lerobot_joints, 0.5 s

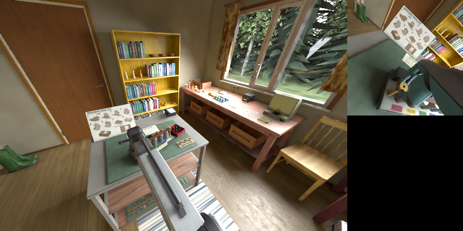R joints 5 98 54 -4 -61 6, 688 -48 167, 0 0 -100, 98 -18 0, 17, tips 13 31 121, 23 61 122, 6 65 123, -8 29 65, -17 31 56. Torso joints 588. Base. Camera 24 114 797, 67 -54 -51, -63 -78 0
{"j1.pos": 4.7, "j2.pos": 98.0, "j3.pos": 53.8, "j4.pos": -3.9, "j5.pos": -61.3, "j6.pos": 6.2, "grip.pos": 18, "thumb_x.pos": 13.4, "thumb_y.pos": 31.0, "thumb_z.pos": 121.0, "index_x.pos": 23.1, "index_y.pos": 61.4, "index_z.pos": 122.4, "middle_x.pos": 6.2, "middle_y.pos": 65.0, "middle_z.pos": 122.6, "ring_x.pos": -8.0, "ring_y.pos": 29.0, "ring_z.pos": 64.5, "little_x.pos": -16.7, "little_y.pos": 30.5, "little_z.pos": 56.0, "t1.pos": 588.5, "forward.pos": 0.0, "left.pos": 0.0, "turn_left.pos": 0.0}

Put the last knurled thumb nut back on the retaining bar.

{"j1.pos": -5.3, "j2.pos": 97.1, "j3.pos": 115.5, "j4.pos": -35.9, "j5.pos": -87.5, "j6.pos": 74.7, "grip.pos": 2, "thumb_x.pos": 15.4, "thumb_y.pos": 41.8, "thumb_z.pos": 117.9, "index_x.pos": 22.0, "index_y.pos": 54.2, "index_z.pos": 120.6, "middle_x.pos": 6.3, "middle_y.pos": 56.8, "middle_z.pos": 119.7, "ring_x.pos": -8.4, "ring_y.pos": 28.5, "ring_z.pos": 63.3, "little_x.pos": -16.1, "little_y.pos": 30.5, "little_z.pos": 56.7, "t1.pos": 588.4, "forward.pos": -0.2, "left.pos": 0.1, "turn_left.pos": 0.0}
